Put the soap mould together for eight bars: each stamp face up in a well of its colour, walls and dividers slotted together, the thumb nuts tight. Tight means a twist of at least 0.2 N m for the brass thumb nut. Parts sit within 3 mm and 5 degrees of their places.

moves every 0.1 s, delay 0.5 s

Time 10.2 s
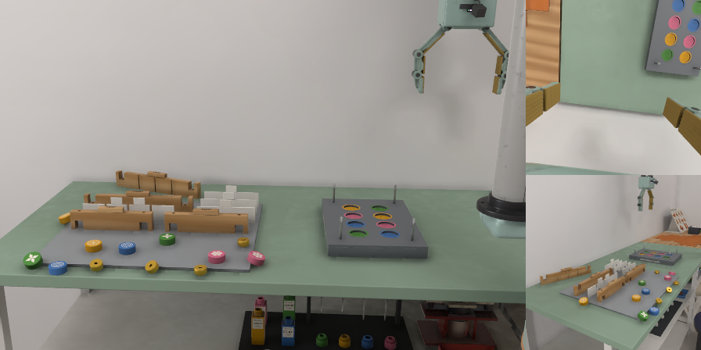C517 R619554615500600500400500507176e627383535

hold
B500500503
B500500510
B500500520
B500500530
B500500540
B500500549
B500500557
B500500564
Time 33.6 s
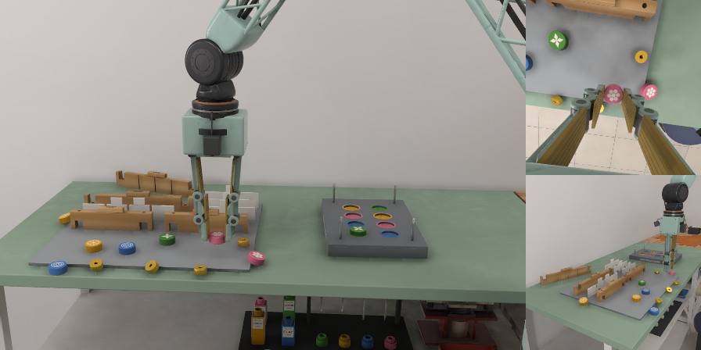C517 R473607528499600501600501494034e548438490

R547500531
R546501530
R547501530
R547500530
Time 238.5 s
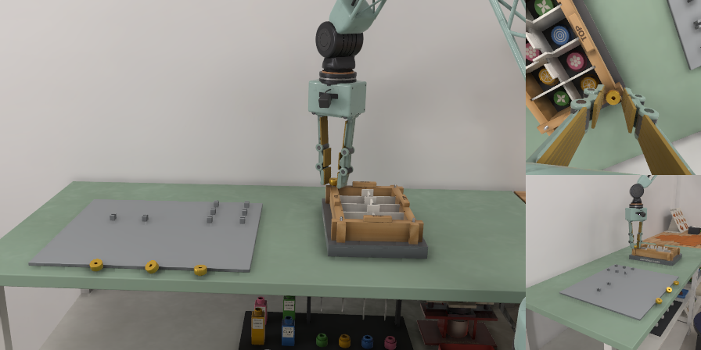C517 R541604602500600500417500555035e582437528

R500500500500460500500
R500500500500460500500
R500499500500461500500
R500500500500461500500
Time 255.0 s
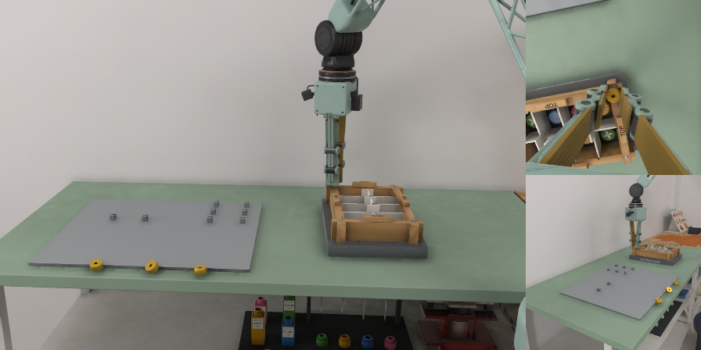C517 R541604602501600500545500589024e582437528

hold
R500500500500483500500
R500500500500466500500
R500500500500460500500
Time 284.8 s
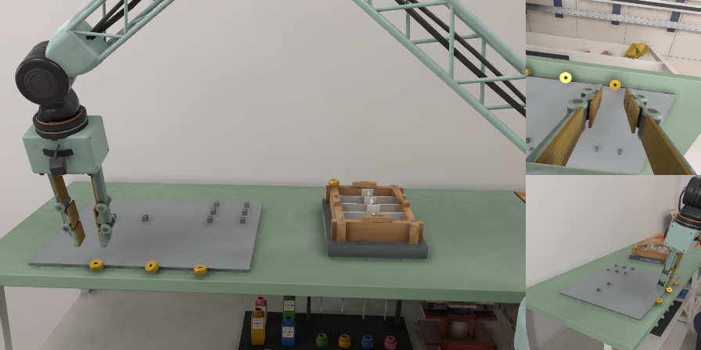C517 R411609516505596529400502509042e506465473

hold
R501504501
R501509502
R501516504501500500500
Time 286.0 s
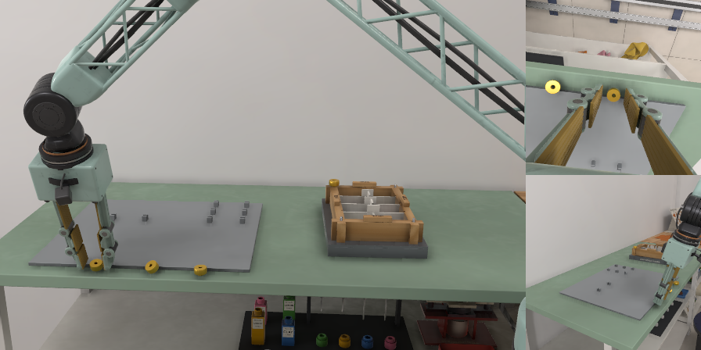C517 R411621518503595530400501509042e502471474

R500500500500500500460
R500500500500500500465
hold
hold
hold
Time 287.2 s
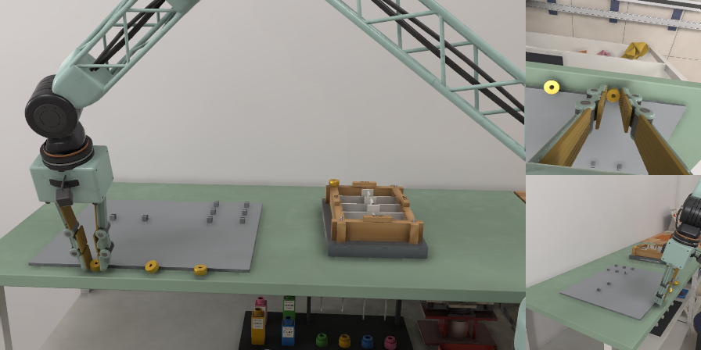C517 R411621518503595530400501509025e502471474

R526458504498488496500
R537465505497483494500
R545476506496479493500
R550485506496477492500
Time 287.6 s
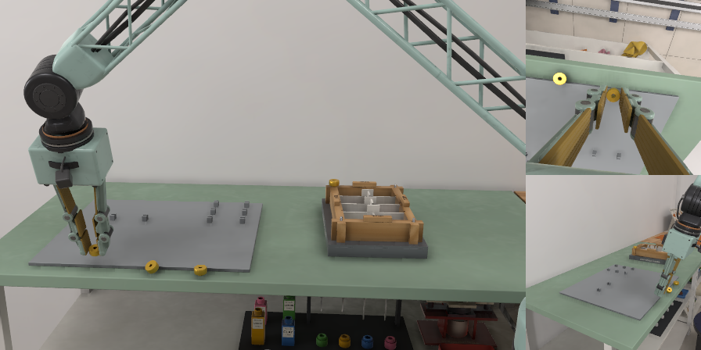C517 R412611518502595530400500507025e505466474

R553494507496476491500
R553498506496476491500
R553500507496476492500
R554500507496476492500
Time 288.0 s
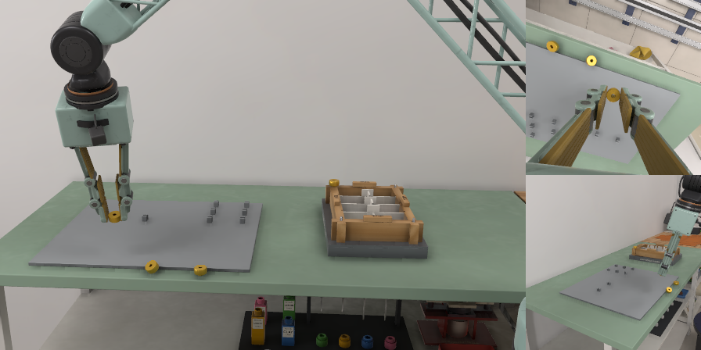C517 R425594520501596528401505484025e519452474

R554500508496476493500
R553500507496475493500
R553500507496475493500
R553500507496476493500
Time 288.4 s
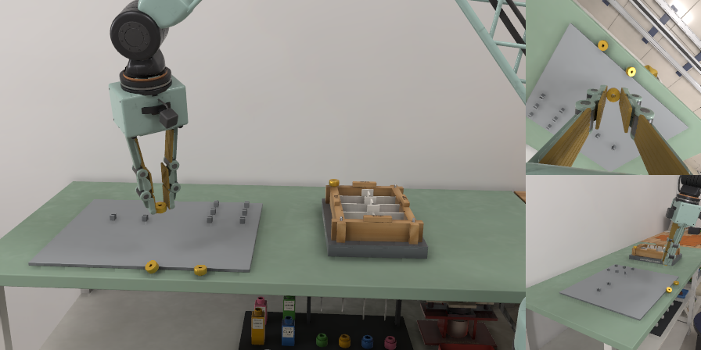C517 R447592523501597524415513449025e536440476

R553500507496476494500
R553499507496475495500
R554500507496475495500
R553500507497475495500
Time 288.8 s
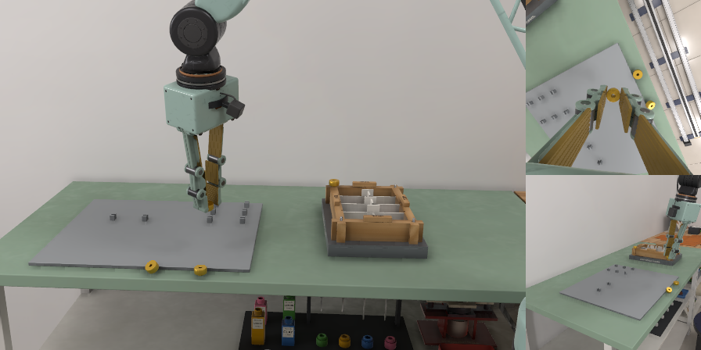C517 R471592526500598519442516420025e551431478

R553500507497475495500
R553499507497475495500
R553500507497475495500
R553500507497475496500
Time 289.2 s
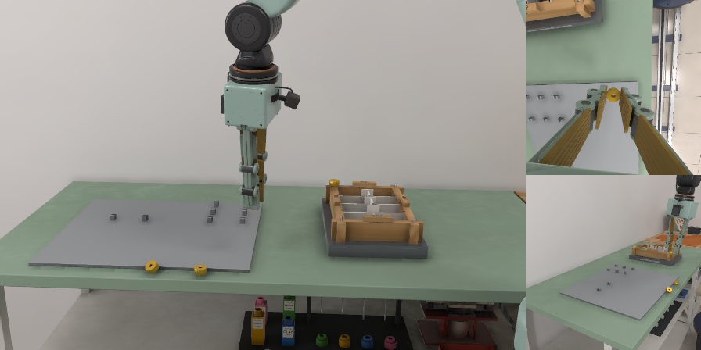C517 R494592529499599514478513403025e566424480

R552500507498475496500
R551500507498476496500
R550500507498476497500
R550500507498476497500
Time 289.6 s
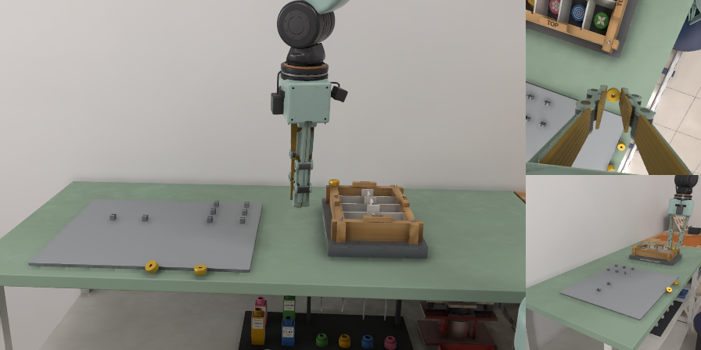C517 R517592532499600509517509402025e581419480

R552501507498478497500
R552502507499482497500
R550504507499487497500
R545507506500491496500
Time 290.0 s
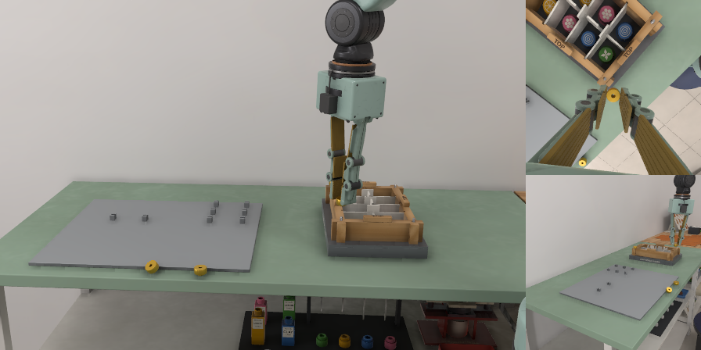C517 R540592535498600504553505415025e594416480

R535512505500495496500
R524515503
R512514502
R504510501
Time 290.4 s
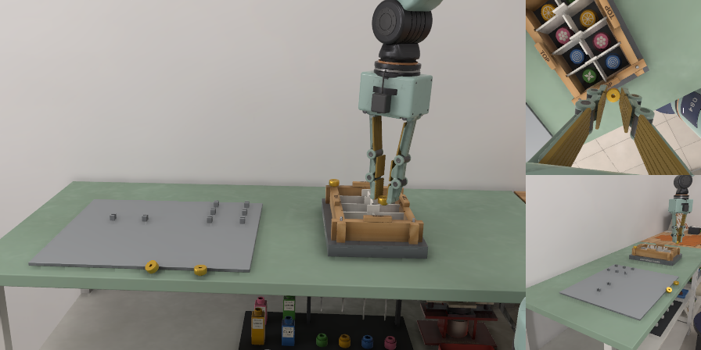C517 R562592538497600500576503435025e605414480

R500506501
hold
hold
hold
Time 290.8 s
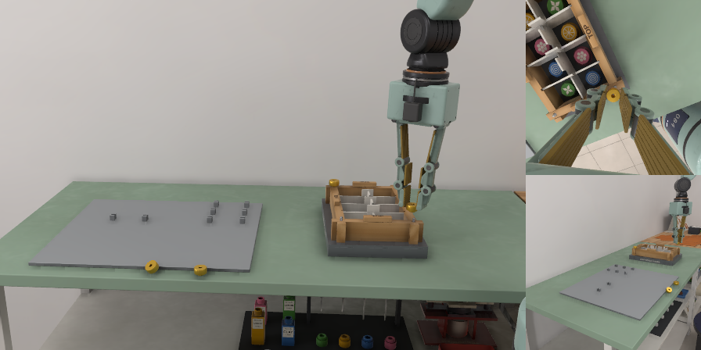C517 R576598540498600499580501440025e608414483

R500501500
R500501501
R500503501
R500504501
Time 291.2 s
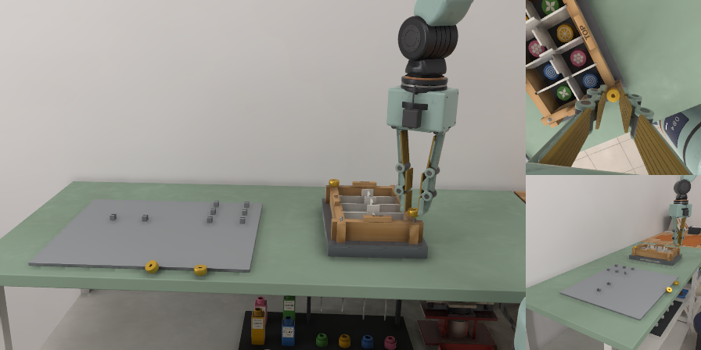C517 R576600540500600500580500440025e606415486

R500505501
R500505500
R500504500501500501500
R500500500500500500500
hold
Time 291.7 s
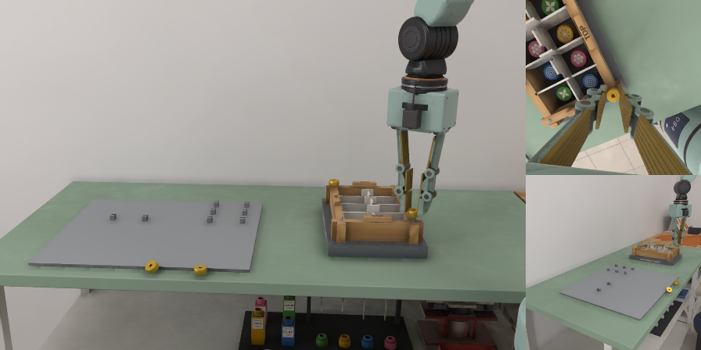C517 R576600541500600500580500440025e606415487

hold
hold
hold
hold
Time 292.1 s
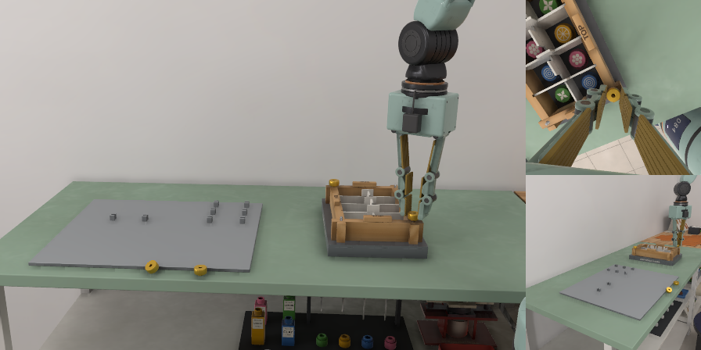C517 R576602541500600500580500440025e605416488

R499500500501503501500
R499500500501516501500
R499500500500531500500
R499500500500538500500
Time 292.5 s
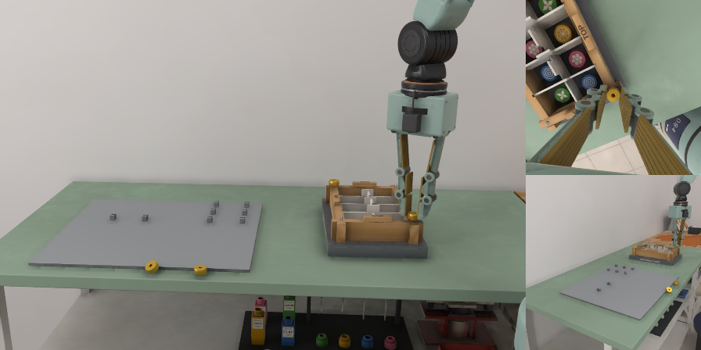C517 R576602541500600500580499440025e605416489

R499500500500539501500
R499500500500539501500
R499500500500540501500
R499500500500540500500
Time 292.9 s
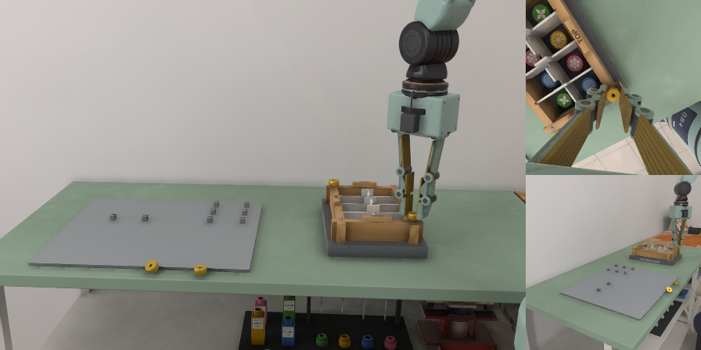C517 R576602541500600501569500428025e605416488

R499500500500539500500
R499500500500539501500
R499500500500540501500
R499500500500540501500
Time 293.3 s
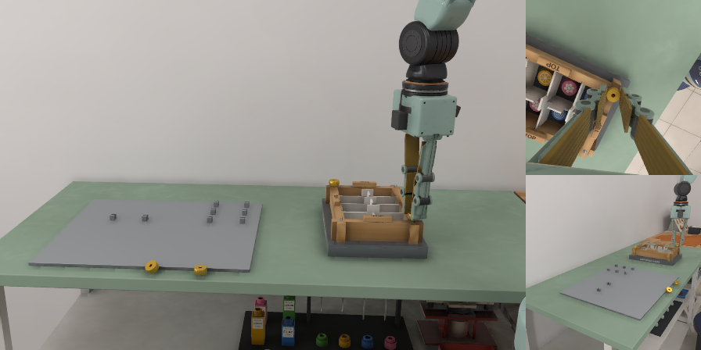C517 R576602541500600500516500401025e605416488

R499500500500540500500
R499500500500541500500
R499500500500541501500
R499500500500541501500
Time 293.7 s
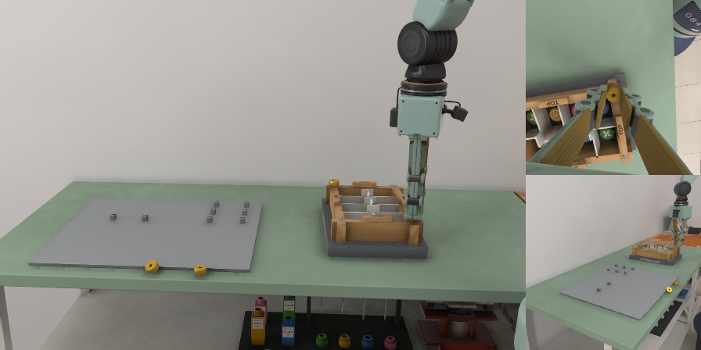C517 R576602541500600501458501409025e605416488

R499500500500541501500
R499500500499541500500
R499500500500541501500
R499500500500541501500
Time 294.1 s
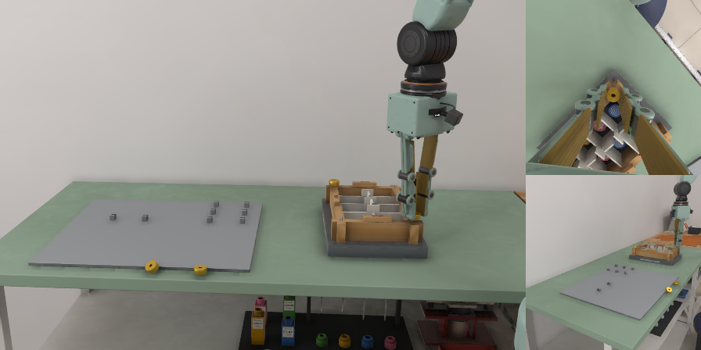C517 R576602541501600500413501451025e605416488

R499500500500541500500
R499500500500541500500
R499500500500541501500
R499500500500541501500
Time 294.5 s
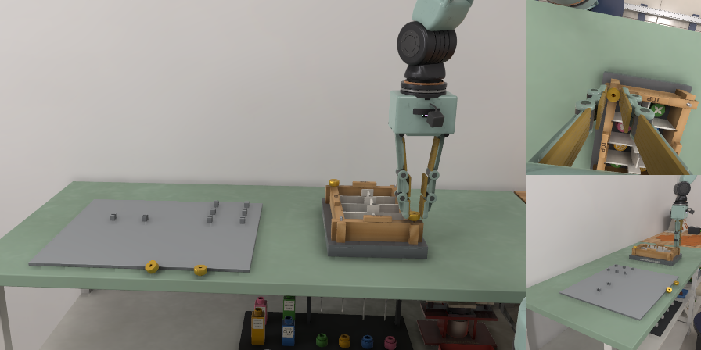C517 R576602541501600499401501511025e605416489

R499500500500541501500
R499500500500541500500
R499500500500541500500
R499500500500541501500
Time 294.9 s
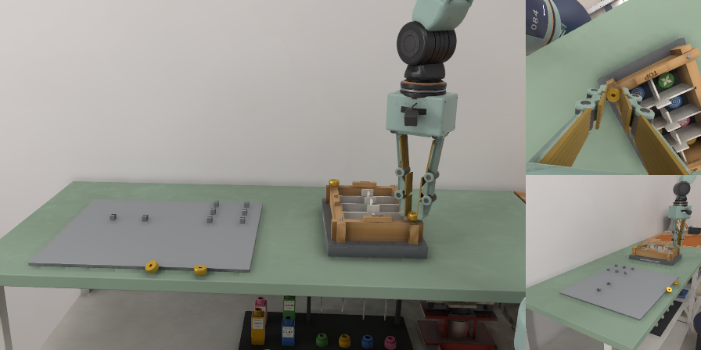C517 R576602541501600500426501567025e605416489

R499500500500541501500
R499500500500541500500
R499500500500541500500
R499500500500541500500
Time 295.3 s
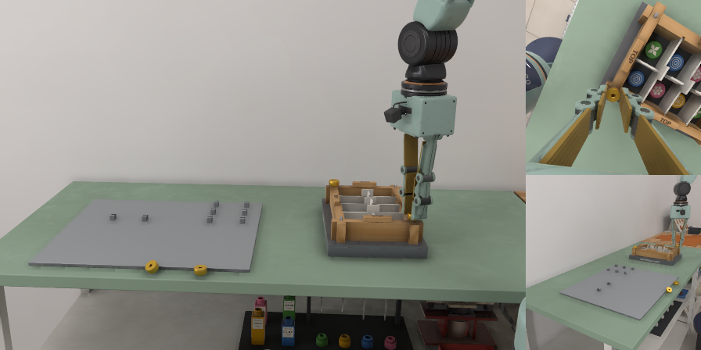C517 R576602541500600500479500598025e605416489

R499500500500533501510
R499500500500517501509
hold
hold
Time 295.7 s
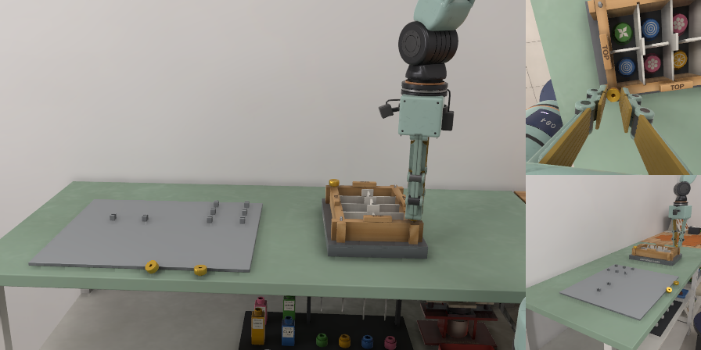C517 R576602541501600500540500592025e605416489

hold
hold
hold
hold
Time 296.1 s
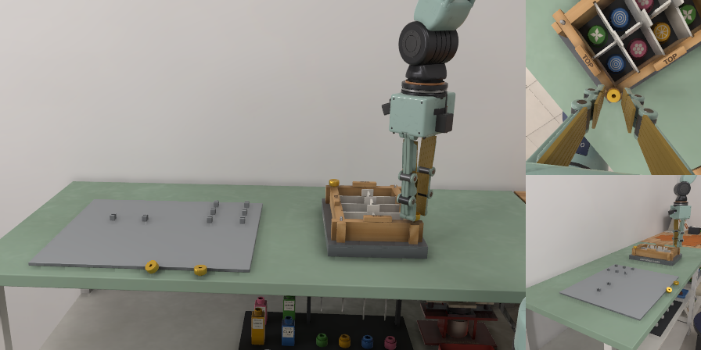C517 R576602541500600500572500570035e605416489

R500500500500483500500
R500500500500466500500
R500501500500460500500
R500501500500460500500
R500500500500461500500
R500500500500461500500
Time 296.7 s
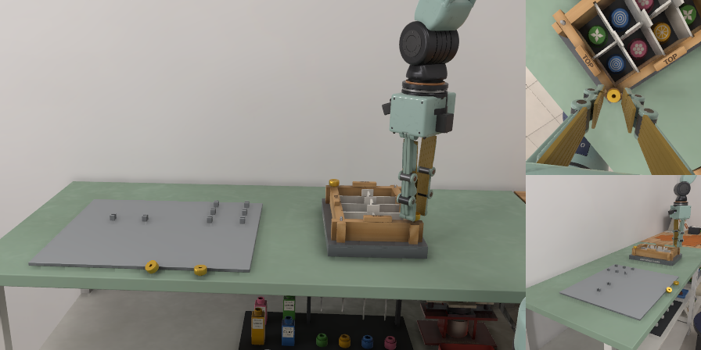C517 R576602541499600500571501570034e605416489

R500500500500460500500
R501501500500459500500
R501500500500459500500
R500500500500459500500
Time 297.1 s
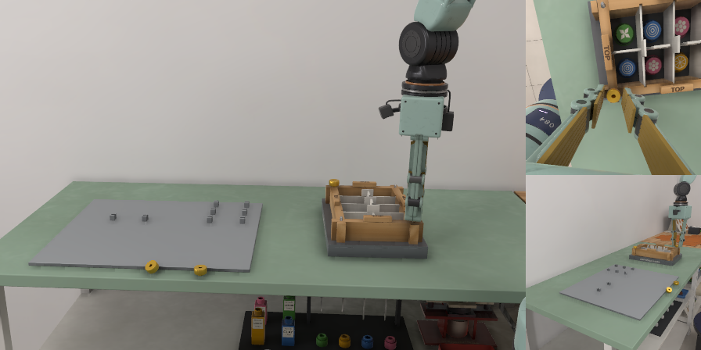C517 R576603541499600500523501597034e605416489

R500500500500460500500
R500501500500460500500
R500501500500459500500
R500500500500459500500
